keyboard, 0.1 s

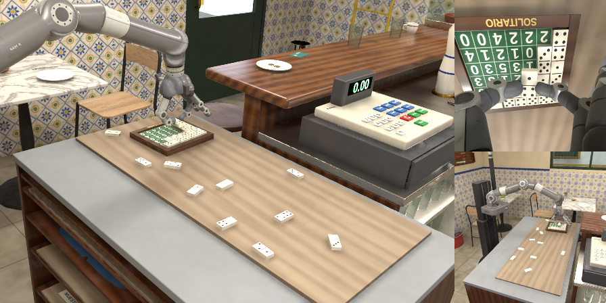R -126 664 1577, 7 99 8, 73 -10 68, 17, tips 0 -23 158, 30 113 167, 0 18 160, -30 113 167. Base. Camera 738, 3 44 90, 100 -7 0

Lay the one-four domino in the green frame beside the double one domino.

> w1 q1 x15
